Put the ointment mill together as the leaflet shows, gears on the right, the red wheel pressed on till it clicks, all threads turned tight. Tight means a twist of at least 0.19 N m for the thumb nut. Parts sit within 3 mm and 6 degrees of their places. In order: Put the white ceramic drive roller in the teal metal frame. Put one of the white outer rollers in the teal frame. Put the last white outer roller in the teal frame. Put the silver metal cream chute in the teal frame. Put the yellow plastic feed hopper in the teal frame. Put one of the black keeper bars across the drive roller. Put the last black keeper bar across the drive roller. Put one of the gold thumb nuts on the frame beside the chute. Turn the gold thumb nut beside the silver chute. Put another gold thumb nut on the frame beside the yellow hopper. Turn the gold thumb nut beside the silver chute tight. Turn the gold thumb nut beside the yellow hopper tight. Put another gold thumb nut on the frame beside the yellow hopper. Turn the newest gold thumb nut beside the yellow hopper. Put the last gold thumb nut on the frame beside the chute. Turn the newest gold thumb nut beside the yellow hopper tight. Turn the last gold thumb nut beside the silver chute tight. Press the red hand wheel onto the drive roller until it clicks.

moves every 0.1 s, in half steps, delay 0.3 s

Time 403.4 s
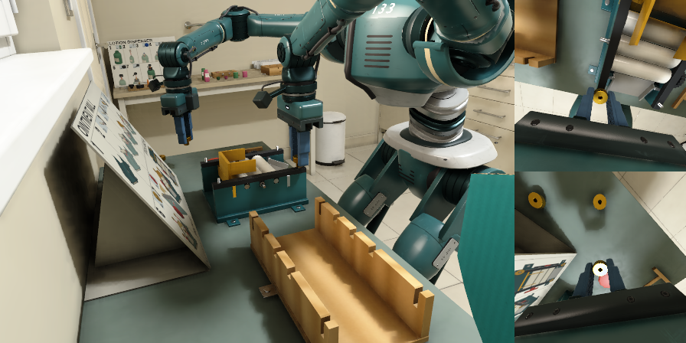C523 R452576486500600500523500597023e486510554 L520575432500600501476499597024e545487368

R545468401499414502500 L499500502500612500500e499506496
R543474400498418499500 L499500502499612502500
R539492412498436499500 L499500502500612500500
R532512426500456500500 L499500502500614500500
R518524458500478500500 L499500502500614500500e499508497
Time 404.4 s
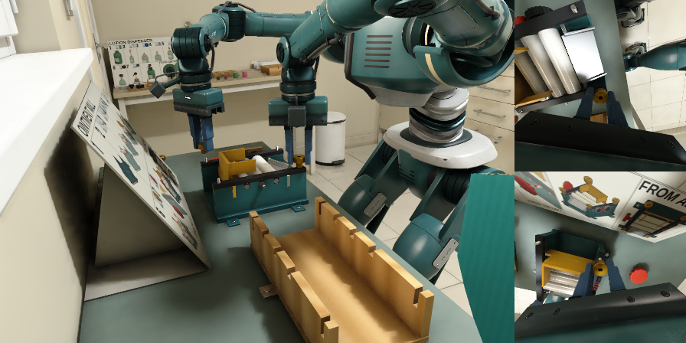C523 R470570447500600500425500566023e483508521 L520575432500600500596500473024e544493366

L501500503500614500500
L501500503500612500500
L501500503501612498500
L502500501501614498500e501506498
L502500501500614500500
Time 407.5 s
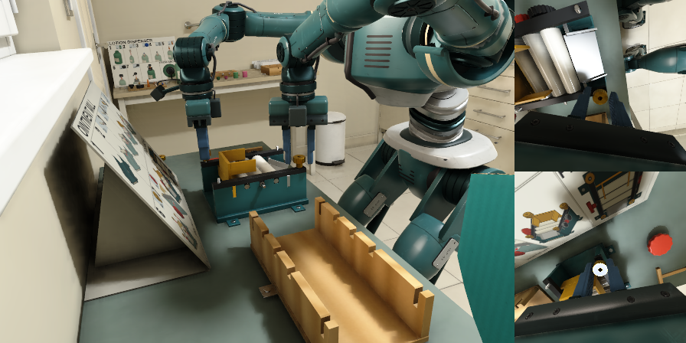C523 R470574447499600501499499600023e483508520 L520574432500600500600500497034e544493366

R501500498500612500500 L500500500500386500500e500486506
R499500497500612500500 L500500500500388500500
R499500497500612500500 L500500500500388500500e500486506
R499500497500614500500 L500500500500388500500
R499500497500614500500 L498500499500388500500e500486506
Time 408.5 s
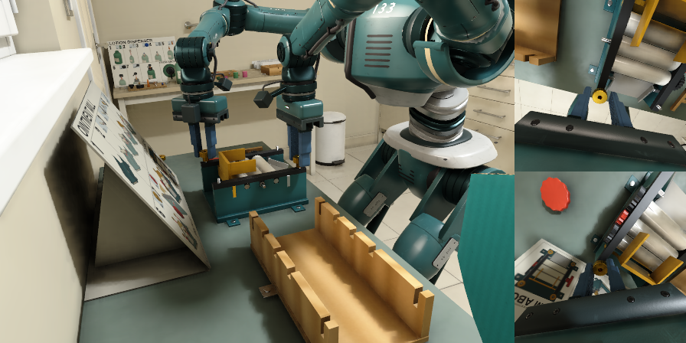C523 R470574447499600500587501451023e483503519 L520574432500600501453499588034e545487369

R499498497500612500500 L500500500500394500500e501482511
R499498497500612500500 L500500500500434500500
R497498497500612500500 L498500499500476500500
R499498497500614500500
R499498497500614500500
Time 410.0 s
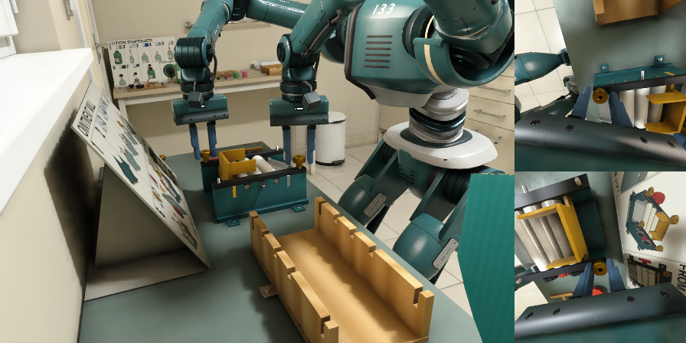C523 R470574447499600500405499468023e486494516 L520574432500600501400500505034e545482371

hold
hold
hold
hold
R500500500500492500500 L500500500500508500500
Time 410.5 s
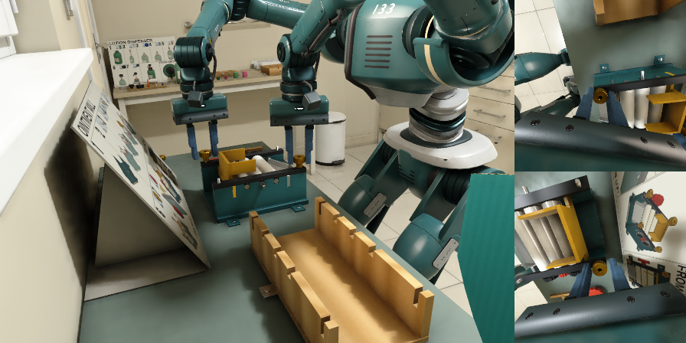C523 R470574447499600500406499467032e486494516 L520574432500600501400500505024e545482371

R500500500500454500500 L500500500500546500500
R500500500500412500500 L500500500500588500500
R500500500500392500500 L500500500500608500500e499514491
R499500502500388500500 L500500500500612500500
R499500502500388500500 L500500500500612500500
R500502500500388500500 L500500500500614500500
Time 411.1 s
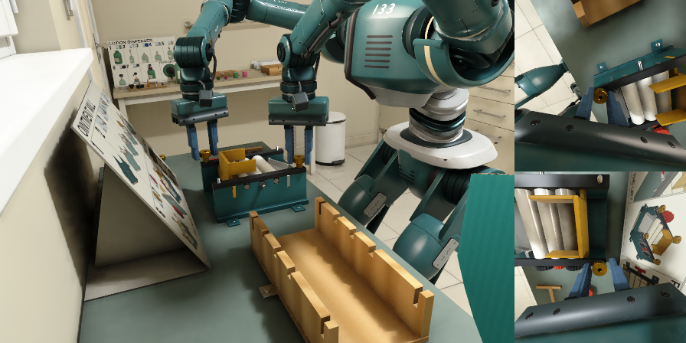C523 R470574447499600500422500438032e485496516 L520574432500600501407500538024e545484370

R500502500500386500500 L499500502500614500500e499510496
R500500500500386500500 L499500502500612500500
R500500500500388500500 L499500502500612500500
R500500500500388500500 L499500502500612500500
R500500500498388499500e499506504 L499500502500612500500e499508497
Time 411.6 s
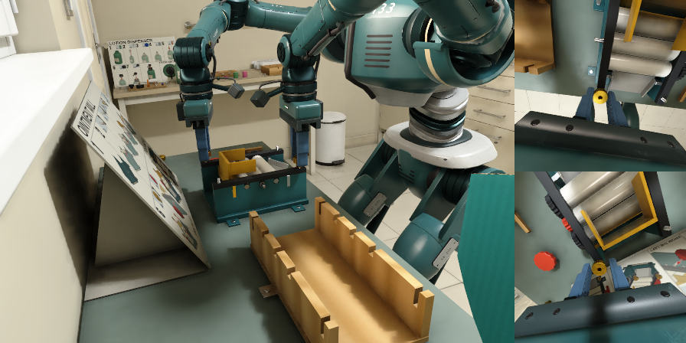C523 R470574447500600501515501401032e484500518 L520575432500600501486499599024e545488368

R499500502498388499500 L499500502500614500500
R499500502500388500500 L499500502500614500500
R499500502500388500500 L499500502500612500500e499506496
R500500500500388500500 L499500502500612500500
R500500500500388500500 L499500502500614500500
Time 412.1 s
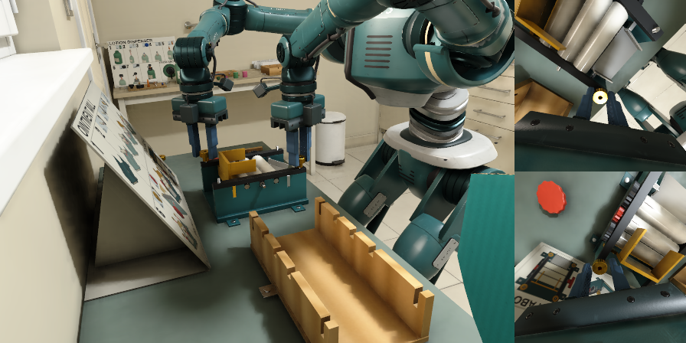C523 R470574447500600501593501463032e483503519 L520575432500600501579499562024e545491366

R500502500500386500500 L499500502500614500500
R500500500498386499500 L499500502500612500500e499506497
R500500500498388499500 L499500502500612500500
R500500500500388500500 L499500502500612500500
R500502500500388500500e500502500 L499500502500612500500e499508497
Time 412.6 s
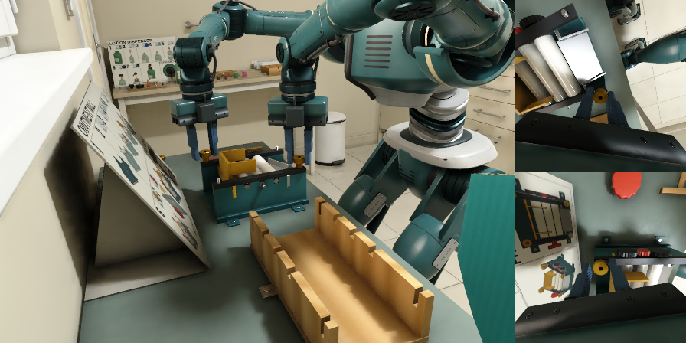C523 R470574447499600501578500562032e483507520 L520575432501600501593500462024e544495365

R500500500500388500500 L501500503500614500500
R499498502500388500500 L502500501500614500500e501504498
R499500502500386500500 L502500501500612500500
R500500500500386500500 L500498500500612500500
R502500501500396500500 L500498500500606500500e501504498
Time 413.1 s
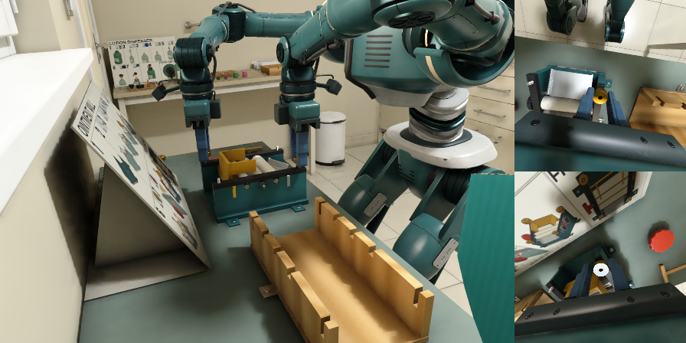C523 R470574447499600500486499599032e482508520 L520575432500600500514500401024e544497365

R500500500500434500500 L500498500500566500500
L500498500500524500500
hold
R502500501500500500500
hold
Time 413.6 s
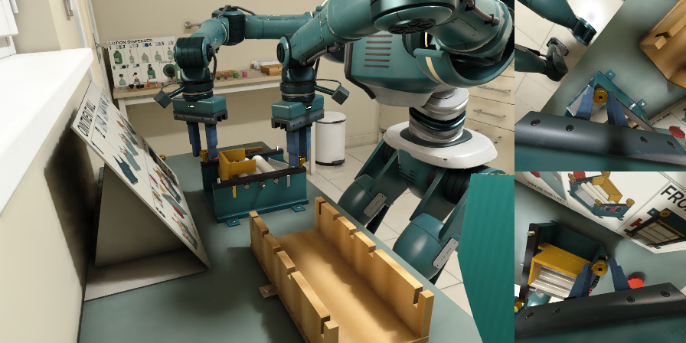C523 R470574447499600500413499549032e482510521 L520575432500600501431500428024e544498364

R500500500500500500467 L500498500500500500510
L500498500500500500509
hold
hold
R500500500500508500500 L500502500500492500500
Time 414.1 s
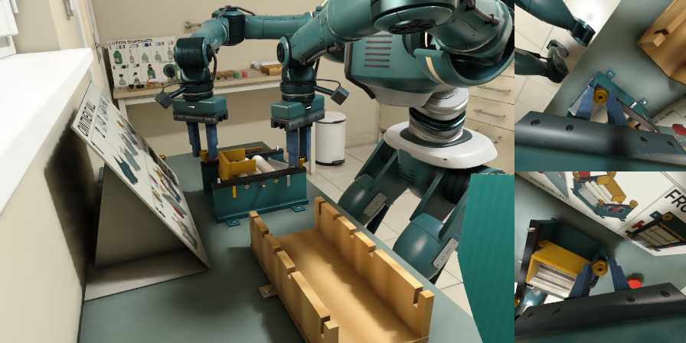C523 R470574447499600500412499548028e482510521 L520575432500600501429500429027e544498364

R500500500500548500500 L500502500500454500500
R500500500500588500500 L502500501500412500500
R500500500500608500500 L500500500500392500500e499492504
R500500500500612500500 L500500500500388500500
R500500500500612500500e501488496 L500500500500386500500e501488504
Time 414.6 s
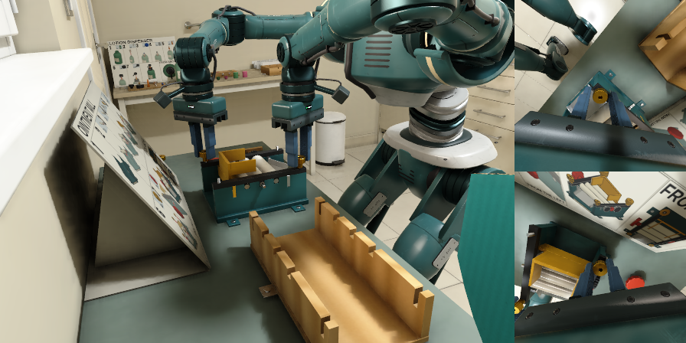C523 R470574447499600500420499560023e482510520 L520575432500600501440500420033e544498364

R500500500500612500500 L500500500500388500500
R500500500500612500500 L500500500500388500500
R501500498503614499500 L500500500502386501500e501490503
R501498498500614500500 L500500500502386501500
R501498498500612500500 L500498500500388500500
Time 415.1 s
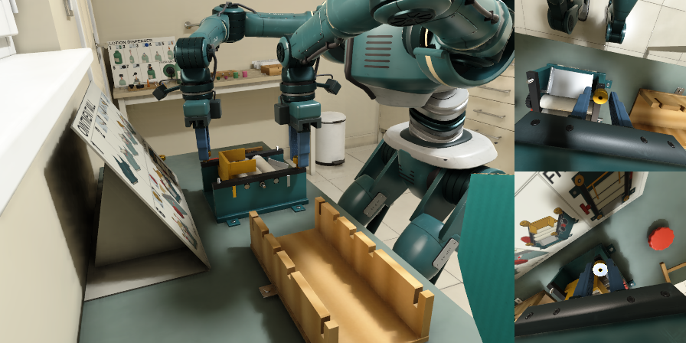C523 R470574447499600500510500600023e483508520 L520575432500600500537500407033e544496365

R499498497500612500500 L500500500500388500500e501490504
R499498497500612500500 L500500500500388500500
R499498497500612500500e503484497 L500500500500388500500
R499498497500612500500 L500500500500388500500
R499498497500614500500 L500500500500388500500e501486504
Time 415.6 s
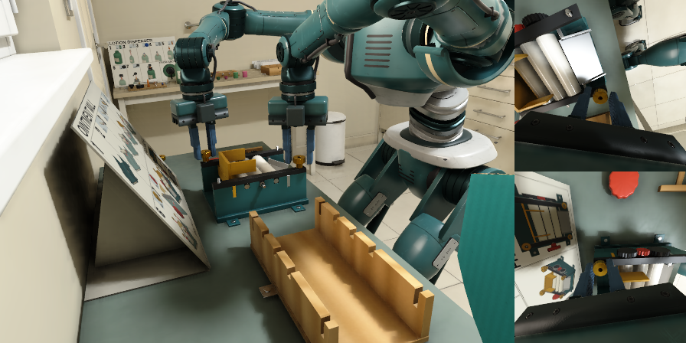C523 R470574447499600501591500541023e483506520 L520574432500600501599500486033e544493366

R499498497500614500500 L500500500500388500500
R499498497500612500500 L500500500500388500500
R499498497500612500500 L500500500500388500500e501488504
R499498497500612500500 L501500498500386500500
R497498497500612500500 L500500500500386500500e502484507
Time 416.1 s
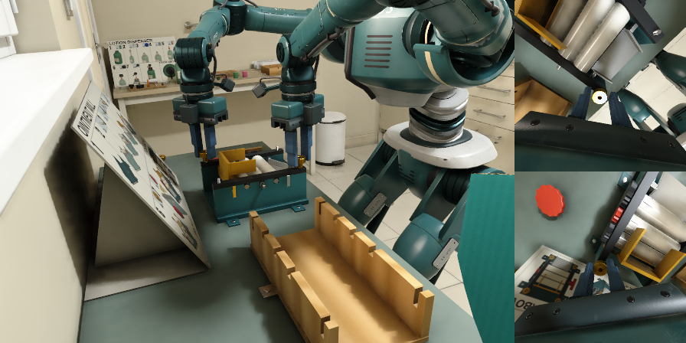C523 R470574447500600501581501441023e483503519 L520574432500600501562499579033e544491367

R497498497500612500500 L500500500500388500500
R497496497500614500500 L500500500500388500500
R497496497502614501500e508478490 L498500499500388500500e499482508
R499496497502612501500 L500500500500388500500
R499496497500612500500 L500500500500388500500
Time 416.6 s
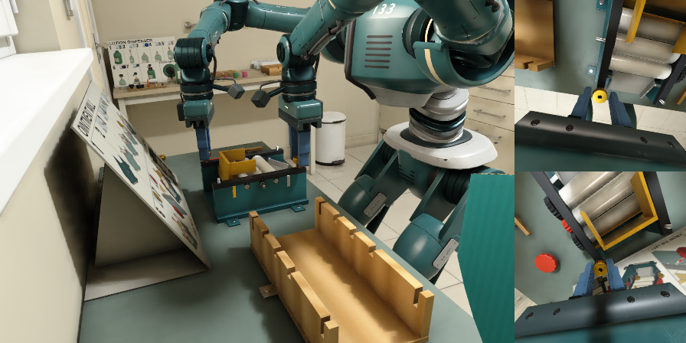C523 R470574447500600500490500400023e484500518 L520574432500600501462499593033e545487369

R499496497500606500500 L500500500500394500500
R499496497500566500500 L501500498500434500500
R499496497500524500500 L500500500500476500500
L500500500
hold
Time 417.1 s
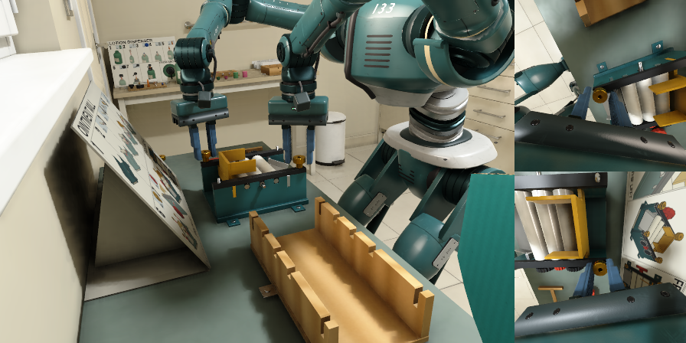C523 R470575447500600501410500457023e485496516 L520574432500600501401500516033e545483371

R499496497500500500510 L500500500500500500467
hold
hold
R500500500500498500500
R500500500500490500500 L500500500500508500500
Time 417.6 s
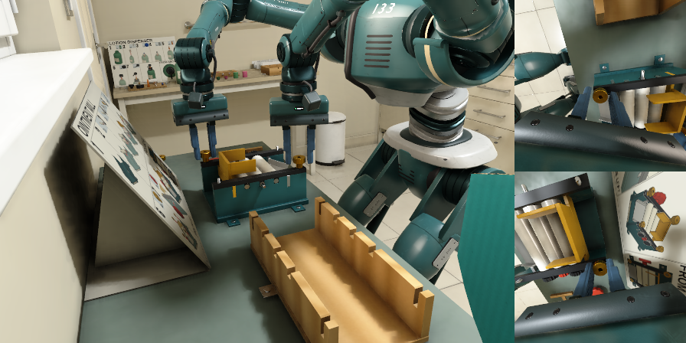C523 R470574447499600500405500468026e486495516 L520574432500600501400500505030e545483371

R500502500500452500500 L500500500500548500500e501502498
R499502502500412500500 L500500500500590500500
R499500502500392500500 L500500500500608500500
R500500500500388500500 L500500500500612500500
R500500500500388500500 L500500500500612500500e500512494
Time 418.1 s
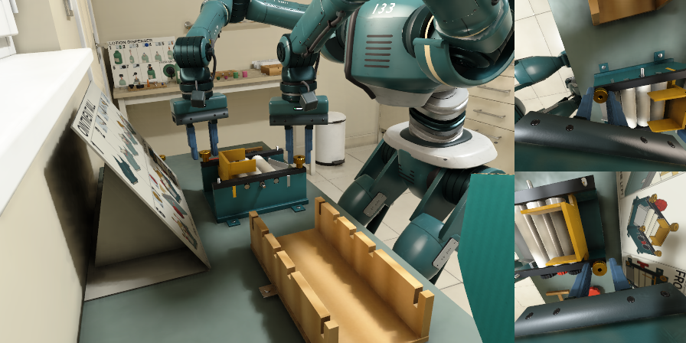C523 R470574447499600500411500454033e485496516 L520574432500600501402500519024e545483371

R500500500500388500500e498508506 L500500500500612500500
R500500500500388500500 L498500499500612500500
R500500500500388500500 L497500501500614500500
R499502502498388499500 L497500501500614500500e500510494
R499502502498388499500 L499500502500612500500
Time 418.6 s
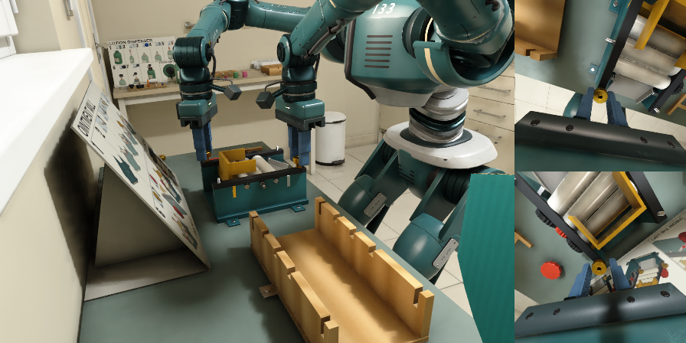C523 R470574447500600501494501400033e484500518 L520574432500600501466499594024e545487368

R500500500500388500500 L499500502500612500500
R500500500500388500500 L499500502502612501500e499510496
R500500500500386500500 L499500502502612501500
R499500502498386499500 L499500502500612500500
R500500500498388499500 L499500502500614500500
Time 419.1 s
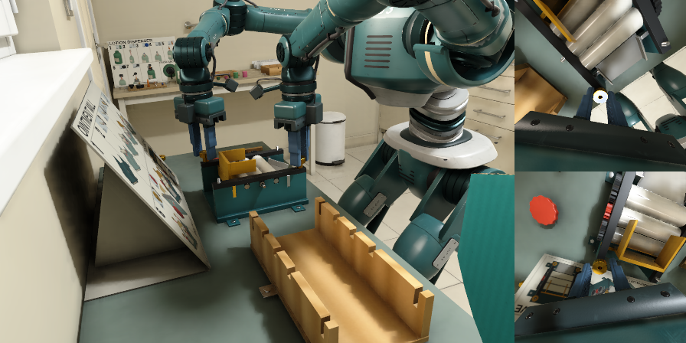C523 R470574447500600501583501444033e483504519 L520574432501600501564499577024e545491367

R499500502500388500500e499502502 L499500502500614500500e501506496
R500500500500388500500 L499500502500612500500
R500500500500388500500 L501500503500612500500
R500500500500388500500 L501500503500612500500e499508497
R500500500500386500500 L501500503500614500500
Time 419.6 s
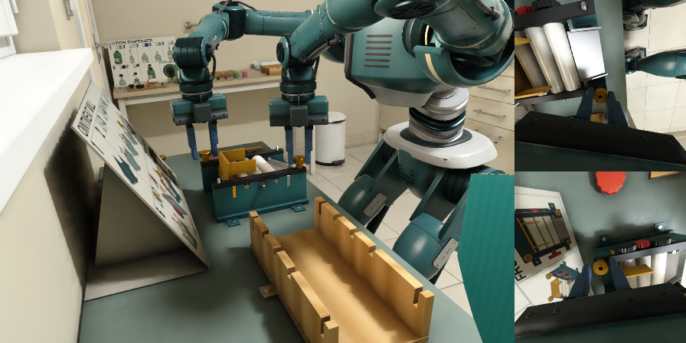C523 R470574447499600501590500544033e483506520 L520575432500600500598500482024e544494366

R502500501500386500500 L501500503500614500500
R502502501498388499500 L501500503501612498500e501504496
R500500500498388499500 L501500503501612498500
R499500502500388500500 L502500501500612500500
R500500500500388500500e500500500 L502500501500612500500
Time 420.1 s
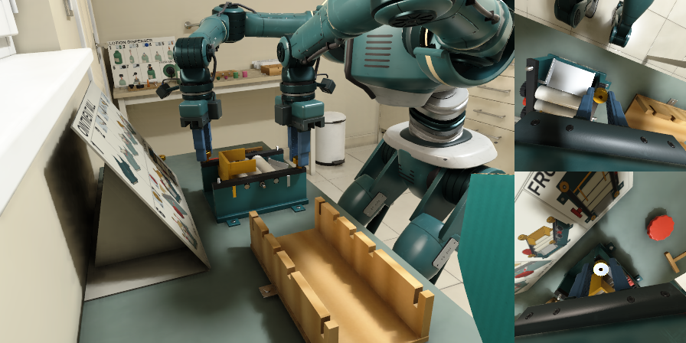C523 R470574447499600501506499600033e483508520 L520575432500600501534501406024e544496365

R500500500500396500500 L502500501498606499500
R500500500500434500500 L502500501498568499500
R500500500500476500500
hold
L500500500500500500500
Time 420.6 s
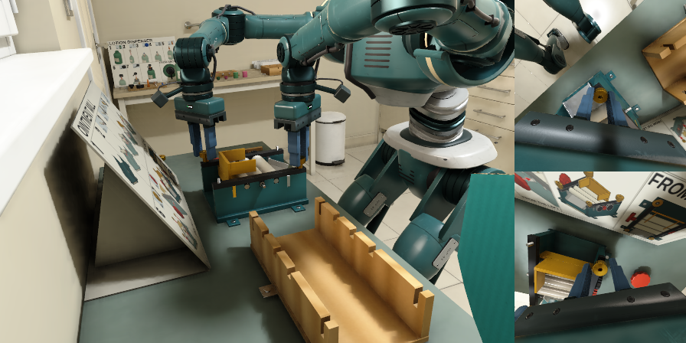C523 R470574447499600500418499557033e482510520 L520575432500600501437501422024e544498364

hold
hold
R500500500500500500467 L502500501500500500510
hold
hold
hold
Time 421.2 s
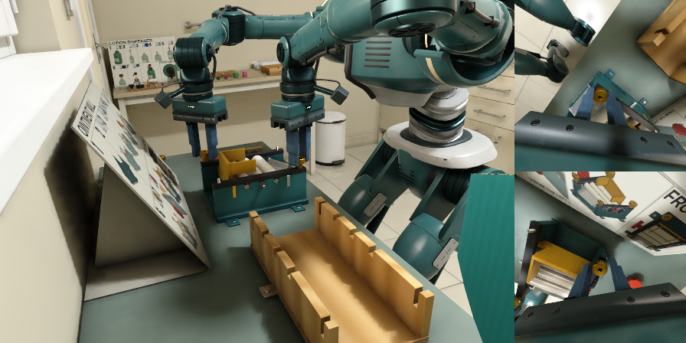C523 R470574447499600500412499548033e482510520 L520575432500600501429500429024e544499364

R499500502500508500500 L498500499500492500500
R499500502500546500500 L498500499500454500500e502488501
R499500502502588501500 L500500500500412500500
R500500500502608501500 L500500500500392500500
R500500500500612500500 L500498500500390500500
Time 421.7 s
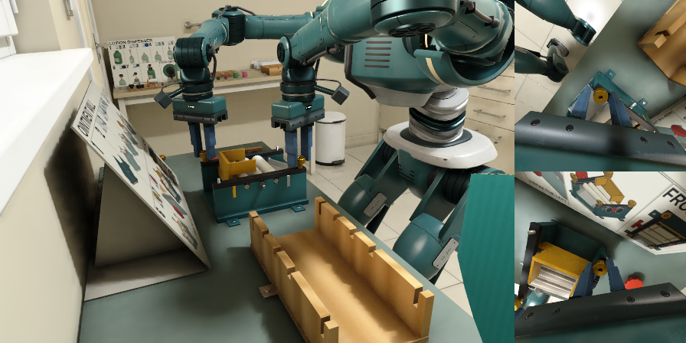C523 R470574447499600500416499554023e482510520 L520575432500600501434501425034e544499364

R500500500500612500500 L500498500500390500500e499490504
R500500500500612500500 L500500500500388500500
R500500500500612500500 L500502500500388500500
R501500498502614501500e502486494 L500502500500390500500e501490503
R501500498502614501500 L500500500502390501500
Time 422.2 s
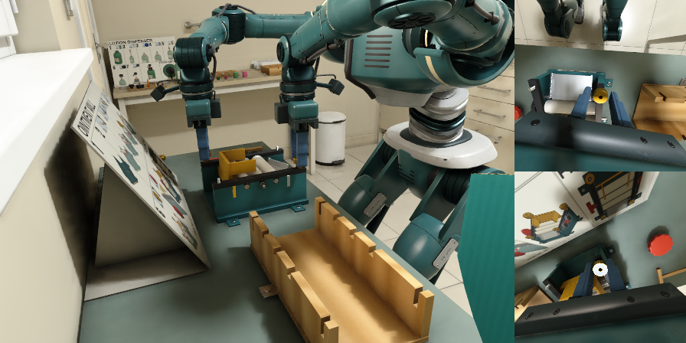C523 R470574447499600500499500600023e482509520 L520574432500600500526500403034e544496365

R501500498500612500500 L500498500502388501500
R501498498500612500500 L500500500500388500500e499490504
R501498496500612500500 L500500500500388500500
R499498496500612500500 L500500500500390500500e501486504
R499498496500612500500 L501500498500390500500
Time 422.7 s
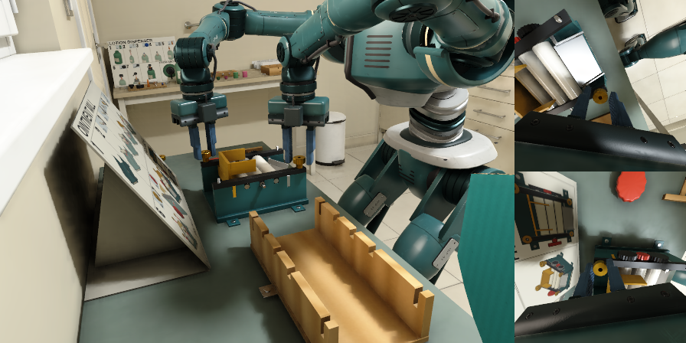C523 R470574447499600501586500550023e483506520 L520574432500600501596500473034e545495365

R499498496500614500500 L500500500500388500500
R499498496500614500500e504484495 L500500500500388500500e501488504
R497498495500612500500 L500500500500390500500
R497498495499612502500 L500500500500390500500
R497498495499612502500 L500500500500390500500e500486506
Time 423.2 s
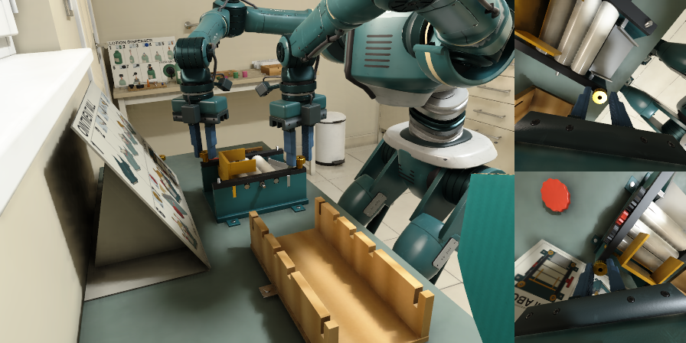C523 R470574447500600501587501450023e483504519 L520574432500600501572499569034e544492366

R497498497499612502500 L498500499500388500500
R497498497499614502500 L498500499500388500500
R497498497499614502500 L501502498500388500500e502484507
R497498497501612503500 L500500500500390500500
R497496497502612501500e508478490 L500500500500390500500
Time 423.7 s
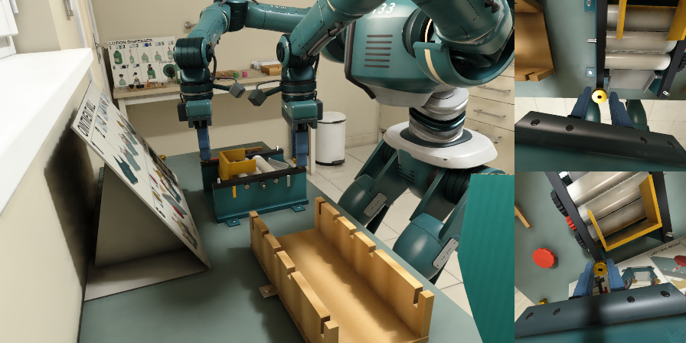C523 R470574447500600501501501400023e484501518 L520574432500600501477499597034e545488368

R497496497500612500500 L500500500500388500500
R497496497500606500500 L500500500500396500500
R499496497500568500500 L500500500500436500500e500488506
L500500500500476500500
L500500500
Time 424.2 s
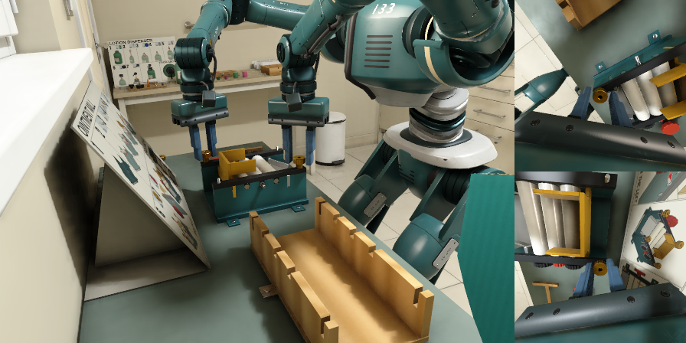C523 R470574447500600500414500449023e485496517 L520574432500600501405500531034e545485370

hold
R499496497500500500510 L500500500500502500467
hold
hold
hold
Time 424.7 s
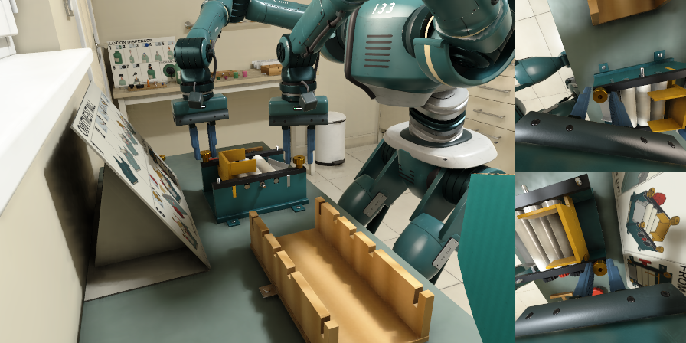C523 R470574447500600500406500467024e486495516 L520574432500600501401500512034e545483371

R499502502500492500500 L500500500500508500500
R499502502500452500500 L500500500500546500500
R500500500500412500500 L500498500500586500500
R500500500500392500500 L500498500500606500500e501514492
R499500502500388500500 L500496500500610500500
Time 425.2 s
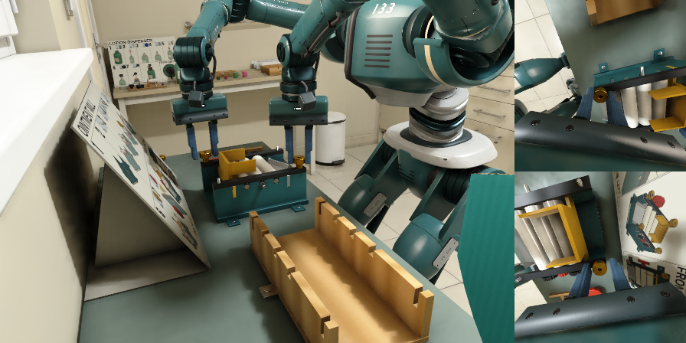C523 R470574447499600500408500461033e486495516 L520574432500600501402500519024e545483371

R499500502500388500500 L500496500500612500500
R500502500499388502500 L498494499500612500500e502508492
R502500501499386502500 L497494501500610500500
R502500501500386500500 L497494501500610500500
R500500500500388500500e497510501 L499494502502612501500
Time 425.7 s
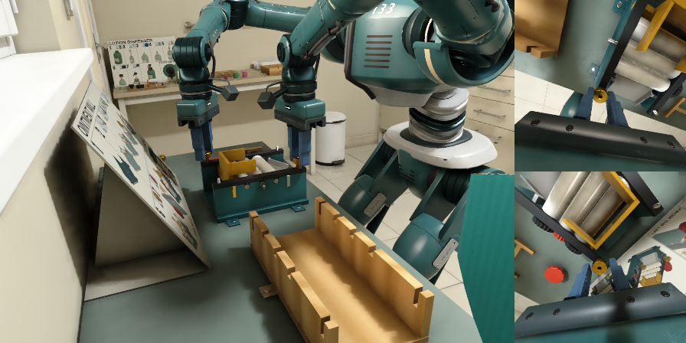C523 R470574447500600501483501401033e484500518 L520574432500600501462499592024e545488368

R500500500500388500500 L499494502502612501500
R499500502500388500500 L499494502501612503500e504504495
R499502502500388500500 L499494502502612501500
R500500500498388499500 L499494502500610500500
R500500500498388499500 L499494502500610500500
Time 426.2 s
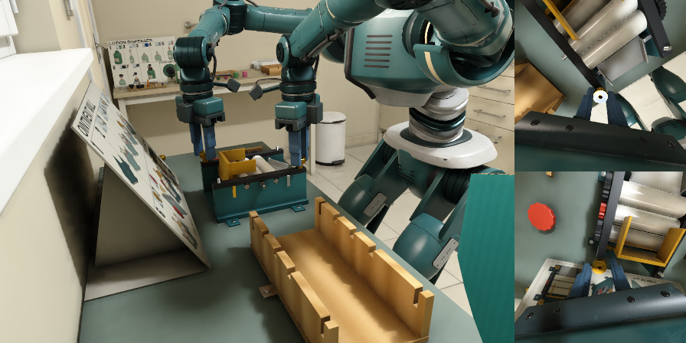C523 R470574447499600501577501436033e483503519 L520574432501600501559499580024e544491367

R501500503500388500500e500504500 L499494502500612500500e502504494
R502500501500386500500 L499494502500612500500
R500498500500386500500 L499494502500612500500
R499500502500388500500 L501494503500612500500e501506496
R500500500500388500500 L501494503500612500500
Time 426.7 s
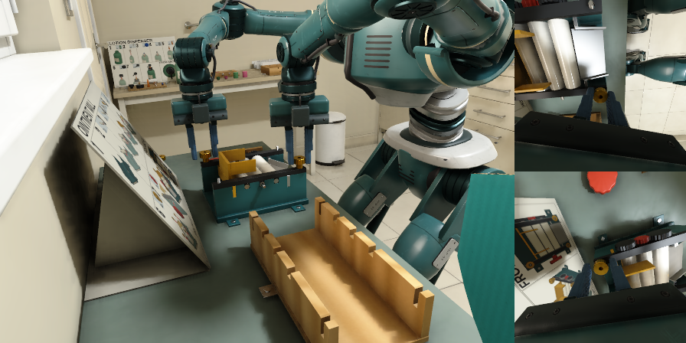C523 R470574447499600501594501534033e483506520 L520575432500600500600500490024e544494366

R502500501500388500500 L501494503501610498500
R502500501500388500500 L501494503501610498500e501504498
R500500500500388500500 L501494503500612500500
R500500500500388500500 L502494501500614500500
R500500500500388500500e499502502 L500494500500614500500e500506500
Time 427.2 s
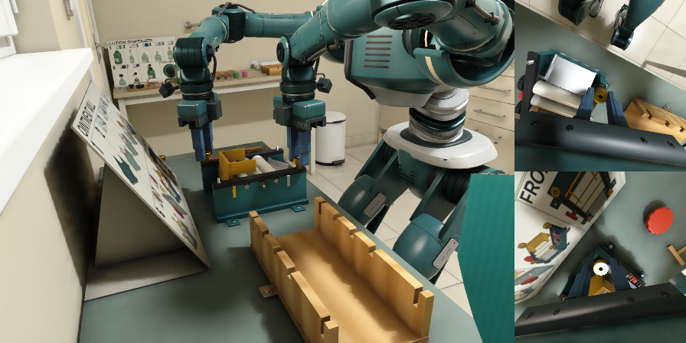C523 R470574447499600501517499599033e483508520 L520574432500600501543500410024e544497365

R499500502500386500500 L500496500500614500500
R499500502500394500500 L500498500500606500500
R500500500501434498500 L502498501500568500500e499502502
R500500500 L500498500500526500500
R500500500500496500500 L500500500500506500500
